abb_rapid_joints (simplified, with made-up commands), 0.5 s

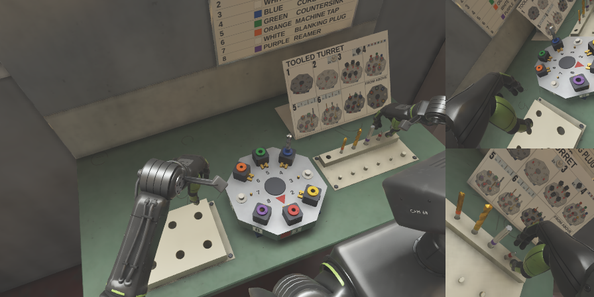R joints 82 83 -93 116 -119 45 -143, 469 -361 83, 8 1 -100, 99 13 8, 28, tips 15 25 124, 24 68 126, 7 68 126, -10 40 66, -22 39 60. L joints 121 85 -91 121 103 -77 8, 380 312 276, 0 0 -100, -86 51 0, 58, tips 15 -10 125, 24 -83 126, 6 -83 125, -10 -40 66, -21 -40 59. Torso joints 467. Base. Camera -42 339 929, 61 -15 -78, -34 -93 -10
T_ROB_R: MoveAbsJ [82.2,83.0,-92.5,115.5,-119.4,45.0,-142.8], v10, fine, tool0;
T_ROB_R: g_MoveTo 27.9;
T_ROB_R: Set_thumb [14.8,25.3,124.5];
T_ROB_R: Set_index [24.0,68.1,125.6];
T_ROB_R: Set_middle [6.7,68.4,125.5];
T_ROB_R: Set_ring [-10.0,39.9,65.8];
T_ROB_R: Set_little [-21.7,39.3,59.6];
T_ROB_L: MoveAbsJ [120.7,85.2,-91.0,121.0,103.0,-76.9,8.3], v10, fine, tool0;
T_ROB_L: g_MoveTo 58.2;
T_ROB_L: Set_thumb [15.1,-10.2,124.6];
T_ROB_L: Set_index [23.7,-83.3,125.5];
T_ROB_L: Set_middle [6.3,-83.5,125.5];
T_ROB_L: Set_ring [-9.8,-40.1,65.7];
T_ROB_L: Set_little [-21.0,-39.6,59.0];
Set_torso [467.3];
Set_base [0.0,0.0,0.0];

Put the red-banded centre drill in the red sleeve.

T_ROB_R: MoveAbsJ [80.0,82.3,-93.5,115.1,-122.7,42.8,-140.4], v40, fine, tool0;
T_ROB_R: g_MoveTo 28.0;
T_ROB_R: Set_thumb [14.7,25.4,124.5];
T_ROB_R: Set_middle [6.7,68.3,125.6];
T_ROB_R: Set_ring [-10.1,39.8,65.8];
T_ROB_R: Set_little [-21.2,39.2,58.9];
T_ROB_L: g_MoveTo 58.1;
T_ROB_L: Set_thumb [15.1,-10.4,124.6];
T_ROB_L: Set_index [23.7,-84.1,125.5];
T_ROB_L: Set_middle [6.3,-84.3,125.5];
T_ROB_L: Set_ring [-9.9,-40.1,65.5];
T_ROB_L: Set_little [-21.5,-39.5,58.4];
